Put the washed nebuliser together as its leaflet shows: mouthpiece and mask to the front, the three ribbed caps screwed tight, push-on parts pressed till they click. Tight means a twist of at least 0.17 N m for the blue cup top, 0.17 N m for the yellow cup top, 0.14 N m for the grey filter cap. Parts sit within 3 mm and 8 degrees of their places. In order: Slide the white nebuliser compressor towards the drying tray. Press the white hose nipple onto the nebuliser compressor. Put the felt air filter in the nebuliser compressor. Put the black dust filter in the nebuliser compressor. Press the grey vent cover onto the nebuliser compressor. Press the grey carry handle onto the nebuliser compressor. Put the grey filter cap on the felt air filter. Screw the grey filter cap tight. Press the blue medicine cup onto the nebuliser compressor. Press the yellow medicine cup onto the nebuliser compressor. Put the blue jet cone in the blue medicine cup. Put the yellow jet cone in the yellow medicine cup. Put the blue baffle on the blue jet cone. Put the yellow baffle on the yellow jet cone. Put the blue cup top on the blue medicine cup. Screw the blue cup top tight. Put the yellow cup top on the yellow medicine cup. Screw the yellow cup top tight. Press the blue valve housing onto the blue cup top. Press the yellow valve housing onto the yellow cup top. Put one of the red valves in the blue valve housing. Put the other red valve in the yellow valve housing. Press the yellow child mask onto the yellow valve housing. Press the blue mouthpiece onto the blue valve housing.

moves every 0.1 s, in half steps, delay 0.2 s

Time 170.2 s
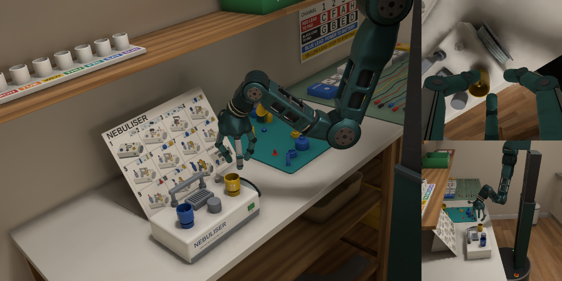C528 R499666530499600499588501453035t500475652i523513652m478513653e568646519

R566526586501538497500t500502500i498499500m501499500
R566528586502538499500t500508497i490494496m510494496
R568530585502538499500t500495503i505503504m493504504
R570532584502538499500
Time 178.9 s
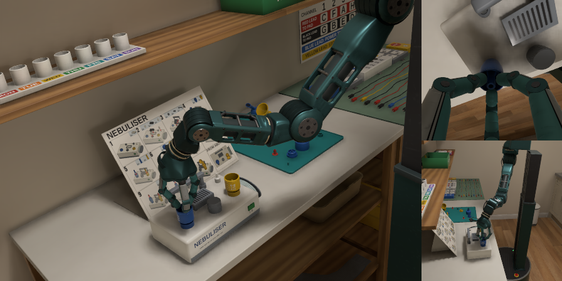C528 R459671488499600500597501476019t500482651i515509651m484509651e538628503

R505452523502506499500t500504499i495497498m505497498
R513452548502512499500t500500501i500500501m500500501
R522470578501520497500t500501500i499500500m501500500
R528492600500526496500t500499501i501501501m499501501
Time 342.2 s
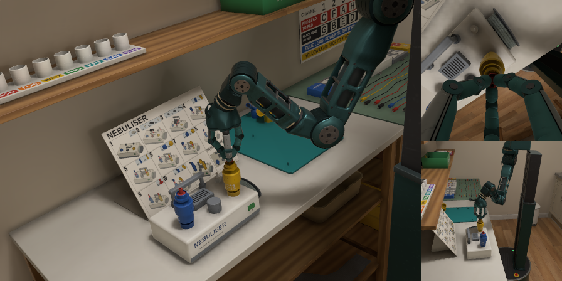C528 R491656519501600502590500457005t500490652i510506652m491505652e556642515

Ri492494495m507498496
Ri492494495m507498496
Ri492494495m508498496
Rm508498496
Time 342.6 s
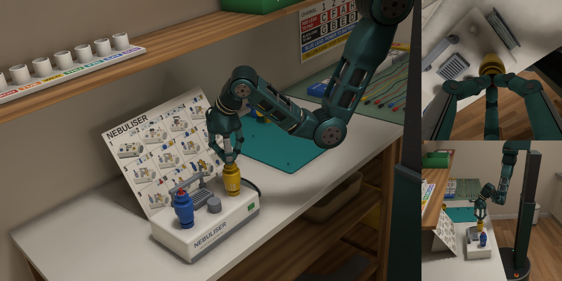C528 R491659519501600502590500457005t500490652i510506652m491505652e557642515

Rt500504498i494496497m506498498
R500502500t500501499i498499499m502499499
Rt500499500i501500500m499500500
Rt500499500i501501500m499501500
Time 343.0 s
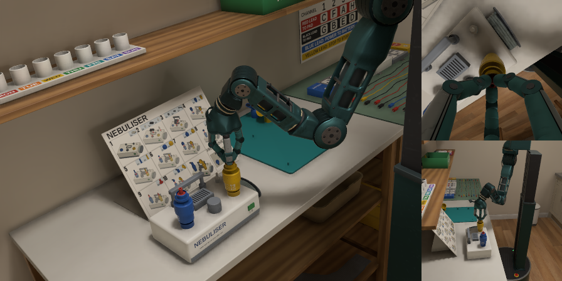C528 R491659519501600502590500457005t500490652i510506652m490506652e557642515

Rt500498500i501501500m498501500
Rt500497500i502501500m498501500
Rt500493500i504503500m495503500
Ri505503500m494504500
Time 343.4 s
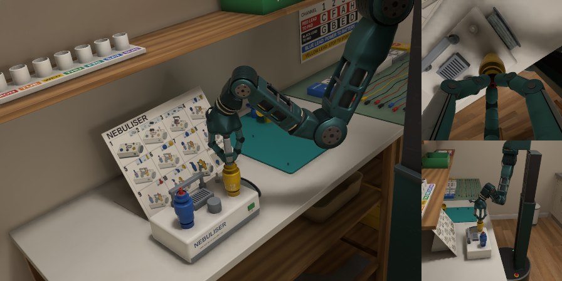C528 R491659519501600502590500457009t500488652i512507652m489506652e557642515

Ri506503500m493504501
R500494500t500499500m494503501
R500478500i500500501m499501500
R500460507500502500500m502499500
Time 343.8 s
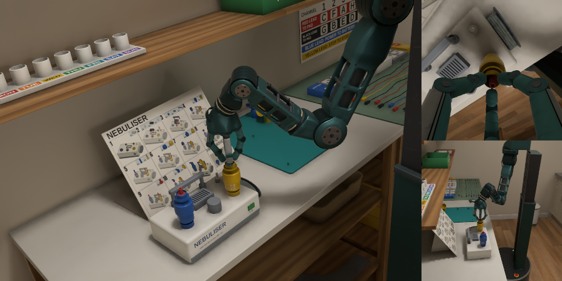C528 R491659519501600502590500457021t500482652i517510652m483510652e557642515

R503448524498508501500i498499500
R506450548498514501500t500494500i504502499m496502500
R509468581498522501500t500488500i509505499m490505500
R511482603498528501500t500484500i514508500m486508500
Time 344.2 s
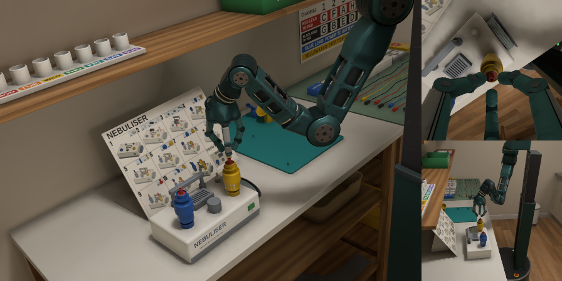C528 R491650522500600502588500453020t500482652i516509653m484509652e553640516

R515486613498532501500t500487500m488507500
R516484614500532500500t500493500
R516484612502530499500i503502500m497502500
R516484612502528499500
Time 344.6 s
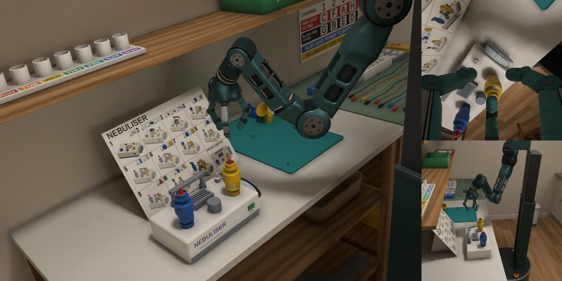C528 R494645546500600500575500434053t500465652i530517652m470517652e550638527

R516486612500530500500
R517488605500528500500
R516490591500524500500
R512492574502520499500
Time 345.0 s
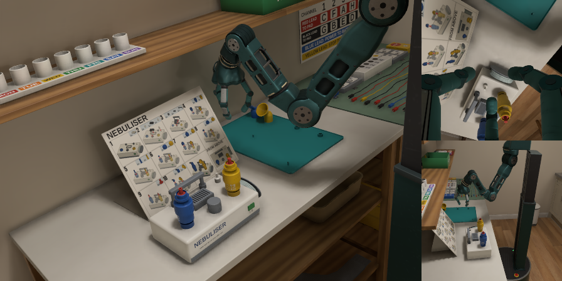C528 R497643567500600499561499421055t500464652i531518652m469518652e548636536

R508492556503514501500
R506494536503510501500
hold
hold
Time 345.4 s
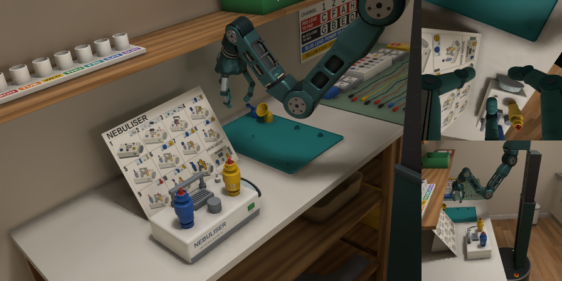C528 R500641582500600500550500413055t500464652i531518652m469518652e547632545

R500500500500500500500
hold
R500502500
R500510500e500510500
R500520500e500522500
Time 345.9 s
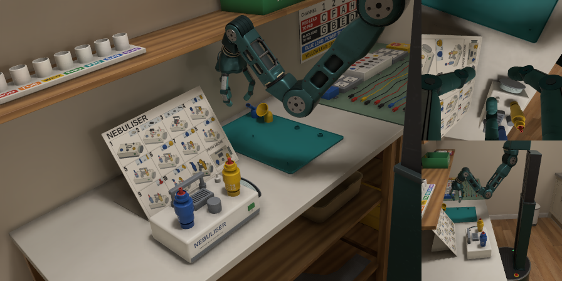C528 R500641583500600500549500413055t500464652i531518652m469518652e547632545

R500532500e500534500
R500542500e502542499
R500552500e505548497
R500552500e505548497
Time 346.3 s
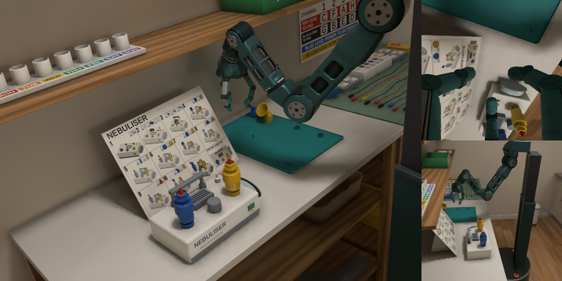C528 R500646583500600500549500413055t500464652i531518652m469518652e547636545

R500546500e502544499
R502542499e500542500
R502542499e500542500
R500542500e500542500
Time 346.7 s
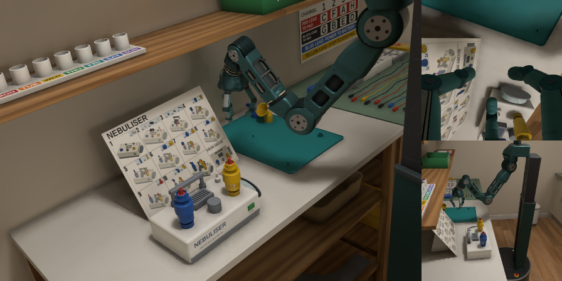C528 R500657583500600500549500413055t500464652i531518652m469518652e548646545

R500540500e498540501
R500540500e498540501
R500540500e500542500
R500540500e500542500
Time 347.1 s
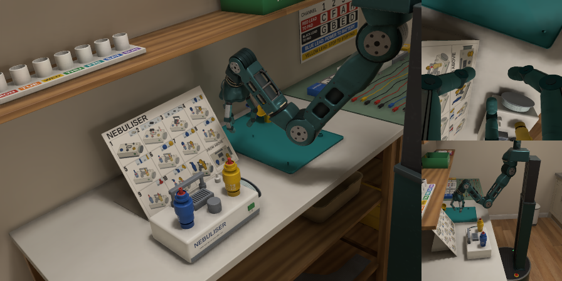C528 R500667583500600500549500413055t500464652i531518652m469518652e548657545

R500542500e500542500
R500542500e500542500
R500540500e500542500
R500540500e500542500
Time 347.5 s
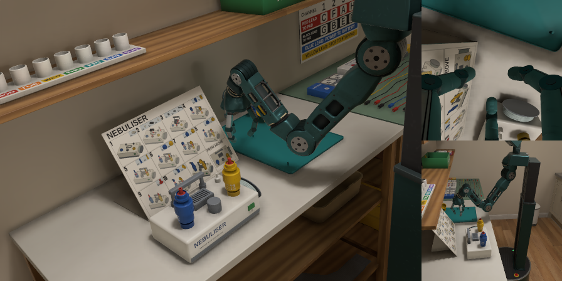C528 R500676583500600500549500413055t500464652i531518652m469518652e548666545

R500538500e498540501
R500532500e495538503
R500520500e493526504
hold
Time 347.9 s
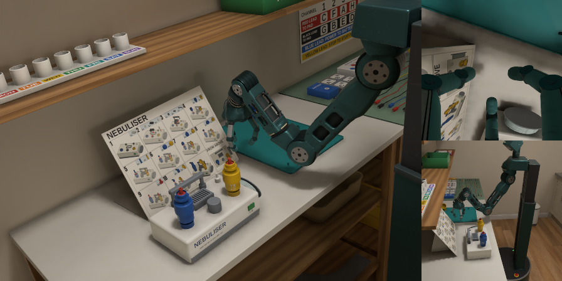C528 R500683583500600500549500413055t500464652i531518652m469518652e548673545

hold
hold
hold
hold
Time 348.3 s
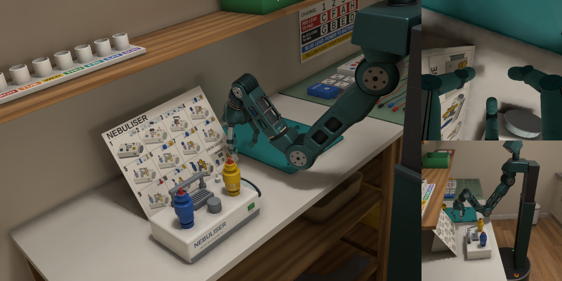C528 R500684583500600500549500413055t500464652i531518652m469518652e547676545

R504500514500506500500
R507498531500512500500
R512496551499520498500
R517494567499528498500
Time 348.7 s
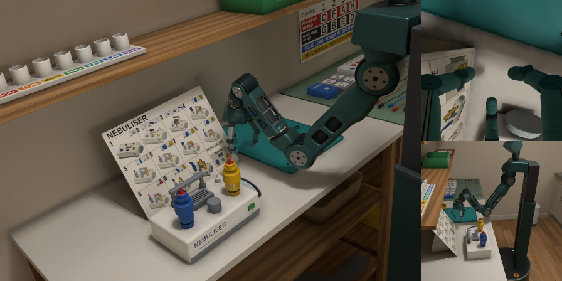C528 R500684585500600500547500412055t500464652i531518652m469518652e547676546

R521492585499536498500
R525492599501540497500
R530490611501544497500
R535488615502548499500
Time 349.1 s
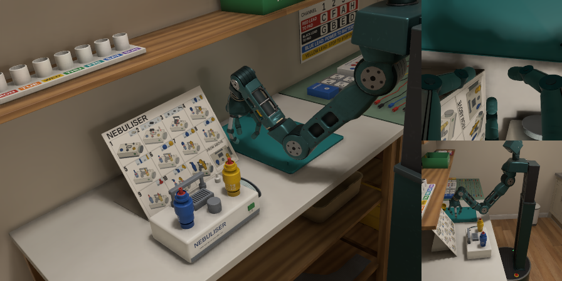C528 R504683600501600499526498404055t500464652i531518652m469518652e546672553

R538486617504550500500
R539486614504548500500
R544486614504546500500
R545486613507544500500
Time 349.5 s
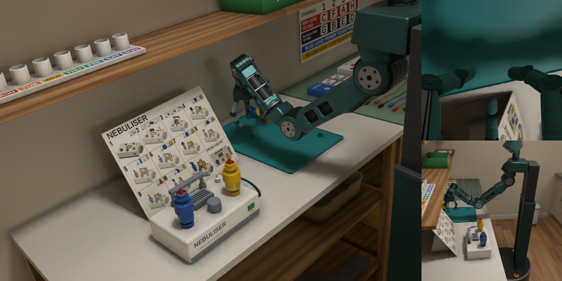C528 R512681624502600499492499400055t500464652i531518652m469518652e546662566

R550486610512544500500
R554484608514544501500
R553484599519542500500
R550484589523538500500
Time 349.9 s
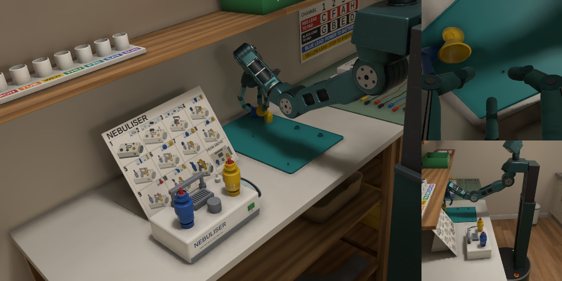C528 R522678648503600503460504409055t500464652i531518652m469518652e548649580

R541492576525530499500
R535502561522522498500
R521516539515514498500
R511522522511506498500
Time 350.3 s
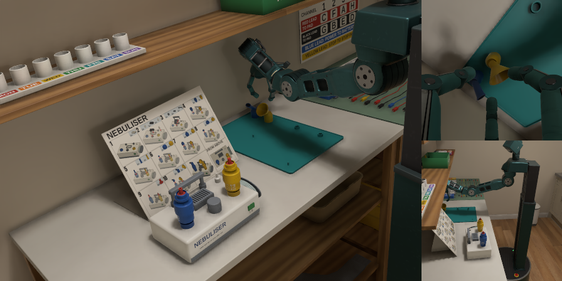C528 R532675666505598517438517423055t500464652i531518652m469518652e551639588

R504516507506502499500
hold
R500500500
hold
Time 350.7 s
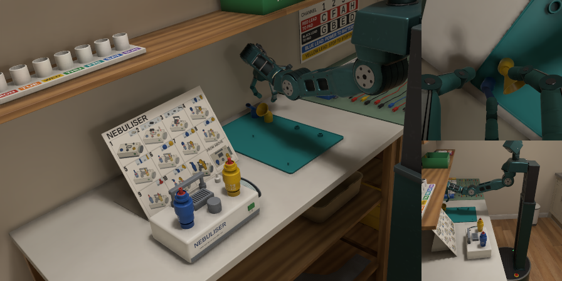C528 R535679671507597523435522428055t500464652i531518652m469518652e552638588

hold
R502512499500502500500
R501526497498504501500
R501538497
R498542497
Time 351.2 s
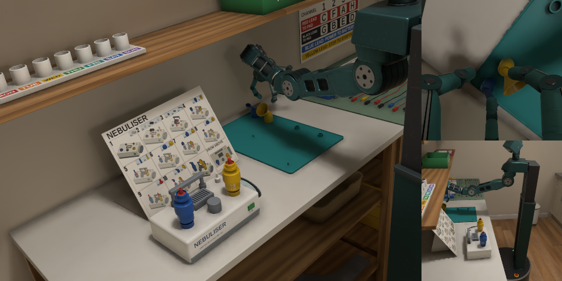C528 R535680670508597523434522428055t500464652i531518652m469518652e552638588

R495548496
R491552494t500502500i499499500m502499500
R490550492t500503499i496498499m504498499
R490546492t500502500i499499500m501499500
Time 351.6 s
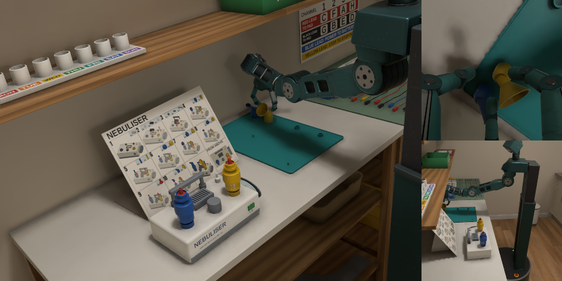C528 R534691670507597522433521429054t500464652i531518652m469518652e552640587

R491540494t500504499i495497499m504497499
R494532494t500500501i501500501m499500501
R495524496
R499516498
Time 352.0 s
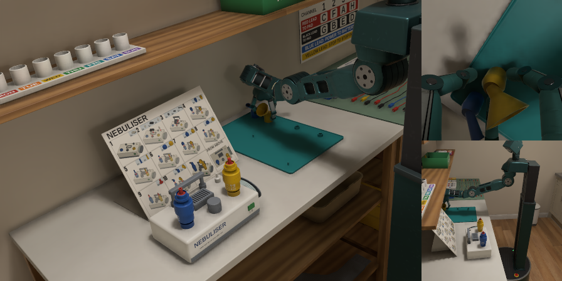C528 R532700668507597522433522429047t500468652i527516652m472516652e551641587

R500508500t500499500
hold
hold
Rt500503500i498499500m503498500
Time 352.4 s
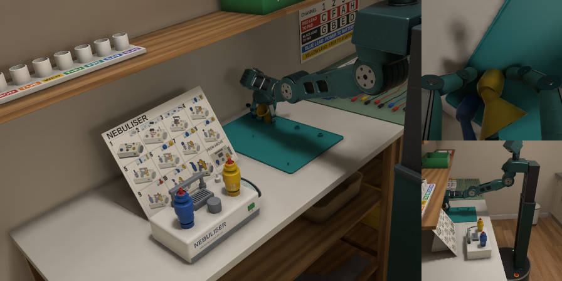C528 R532702668507597523433522429050t500466653i528516652m471517653e551640587

Rt500505500i496498500m505497500
Rt500505500
Rt500505500i496498500m505497500
Rt500505500i496498500m505497500
Rt500505500i496498500m505497500
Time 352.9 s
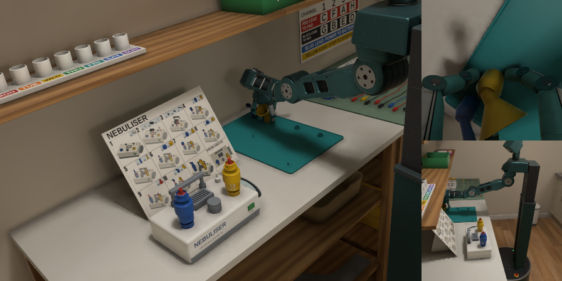C528 R532702668507597522433521428041t500472653i526515652m476514653e551640587

Rt500505500i496498500m505497500
Rt500500499i496498501m501500500
Rt500501499i500500501m502499499
Rt500507497i494496497m509495496
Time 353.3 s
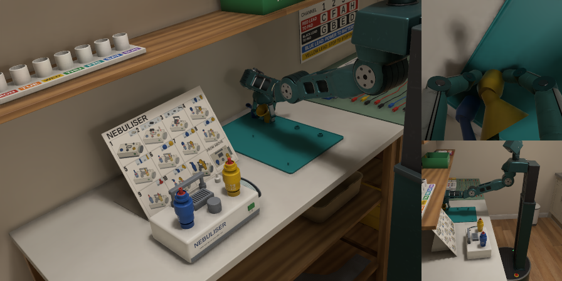C528 R532702668507597522433521429034t500475653i523513652m479512653e551640587

Rt500513496i488493494m515491493
Rt500512496
Rm513492494
hold
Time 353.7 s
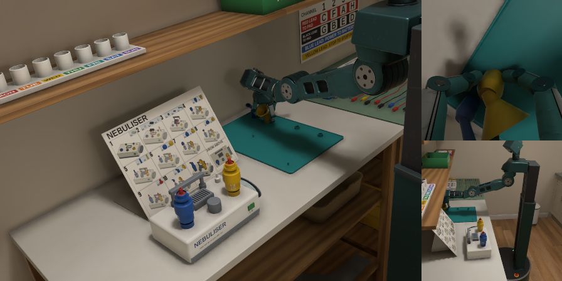C528 R532702668507597522433521429031t500476652i522512652m480511652e551640587

hold
hold
hold
hold
